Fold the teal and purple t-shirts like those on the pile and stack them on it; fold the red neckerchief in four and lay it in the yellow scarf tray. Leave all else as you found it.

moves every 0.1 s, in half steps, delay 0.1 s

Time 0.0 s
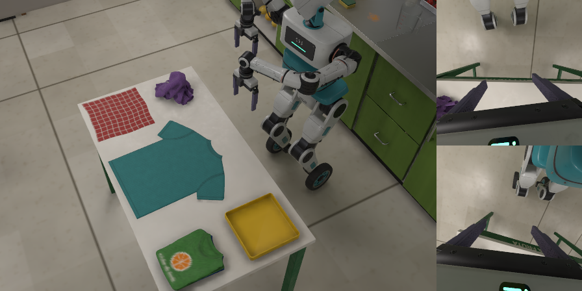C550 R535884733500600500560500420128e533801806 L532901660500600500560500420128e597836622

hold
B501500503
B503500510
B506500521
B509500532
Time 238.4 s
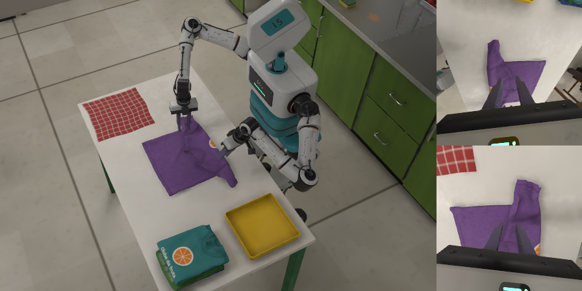C550 R456920632494600493596507527035e468823706 L504895568460591515427479434034e585862514

R469486560506508503500e514484542
R470484570506510503500e519482549
R470484581503512505500e522486558
R474484587504514503500e527488566
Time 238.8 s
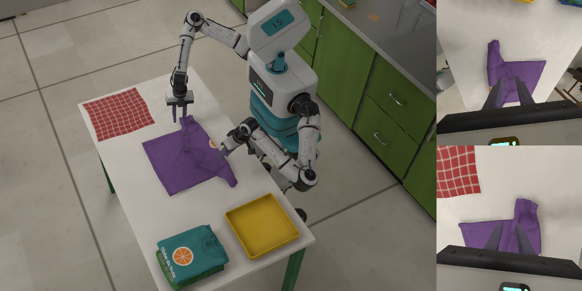C550 R450917645491600496597509521035e471821715 L504895568460591515427479434034e584863514

R481484592504514501500e531492569
R489488593502514498500e534500573
R501494593500514498500e539506578
R514500589497514495500e544516577
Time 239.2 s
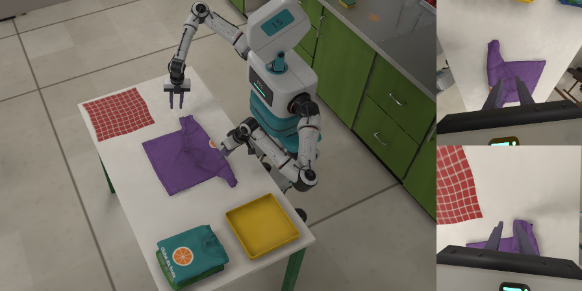C550 R445913665490599498599510510035e478820732 L504895568460590515427479434034e584862514

R525506578495514491500e546526577
R533512565491512489500e546538573
R535512549489510490500e547546567
R530508532487508494500e545548557
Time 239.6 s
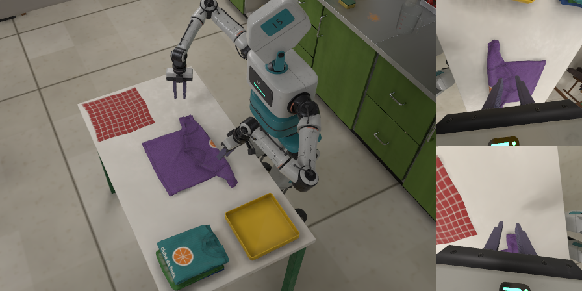C550 R450914682495600493600505500035e489826749 L504895568460590515427479435034e585862514

R516500516486508496500e536546543
R501492506486508500500e530542532
R494490499488508502500e523544525
R495490493488506502500e518544519
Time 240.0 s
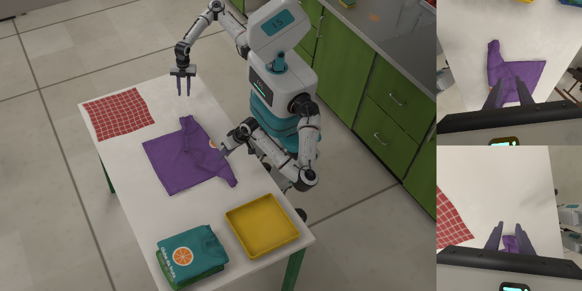C550 R454915686497598482600502493035e498837760 L504895568460591515427479434034e584863514

R498494486488504500500e514548516
R501496478488502500500e505550509
R506498471488500500500e500550502 Le500498502
R507496463488498500500e493552495
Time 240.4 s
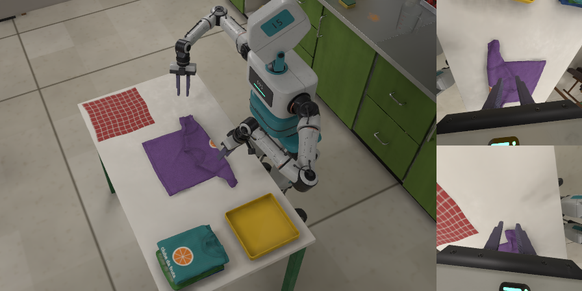C550 R454913683495596472599502490035e500848763 L504895568460591515427479434034e584863514

R508494455488494500500e486546488
R508490447488492500500e480544483
R510490445490490501500e477542479
R510488443492488503500e473532476
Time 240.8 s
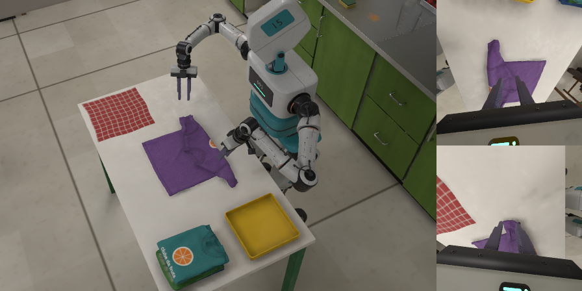C550 R455912674496593464600502493035e498859761 L504895568460591515427479434034e584863514

R510484443493488505500e470528471
R512480443493488505500e470524470
R512480445495486505500e467516465
R511480447497484508500e468510469
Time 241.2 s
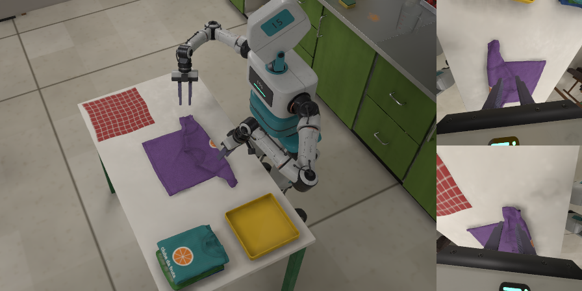C550 R458908661497591458600504502035e491865755 L504895568460591515427479434034e584863514

R513480449497486508500e470506470
R512480455499486508500e470502468
R510480459499486508500e472496470
R511480463501488508500e474494472
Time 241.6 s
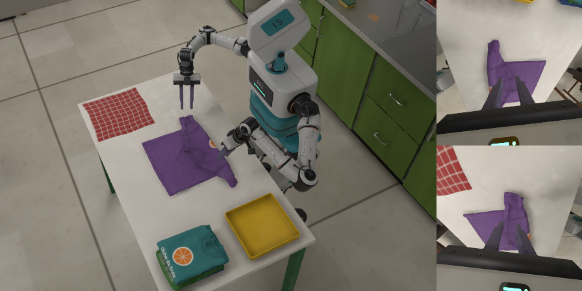C550 R460904650496590457599510514035e484867747 L504895568460591515427479434034e584862514

R511482467501488508500e476492472
R510484471501490508500e479490475
R507486477501492506500e483490479
R505488480501492506500e485490480
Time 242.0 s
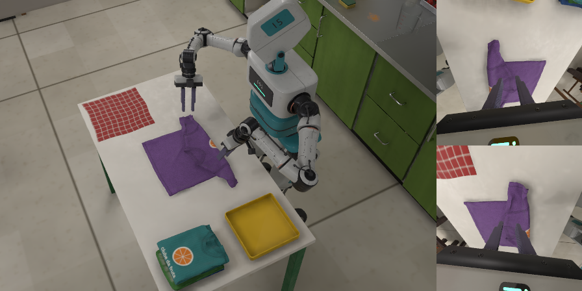C550 R462900643494590457596516522035e478865741 L504895568460591515427479434034e584863514

R504490484501494506500e488490484
R504492488501494504500e490492484
R503494492502496502500e493494491
R503496496 L500500500
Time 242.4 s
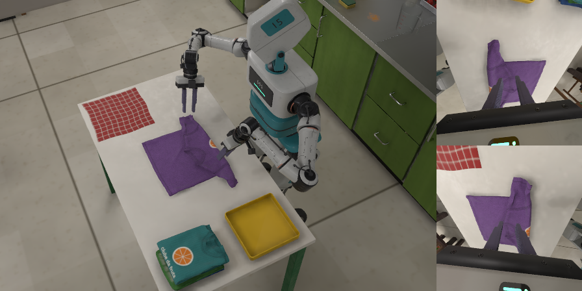C550 R463898639493591458594520528035e476863737 L504895568460591515427479434034e584863514

hold
hold
R497502492504500501500 L493504505499500496500
R496506483508502499500 L484508512495498491500
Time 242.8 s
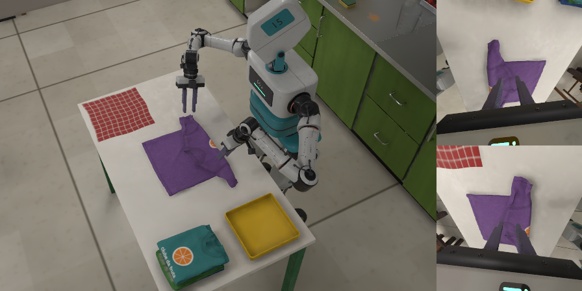C550 R464897639493591459594520528035e475863737 L504895568460591515427479435034e584862514

R493512475514504498500 L473516516494496485500
R492518469519504497500 L467522522495494481500
R493524467523504495500 L464530523493492479500
R492530469523504495500 L467536522493492477500
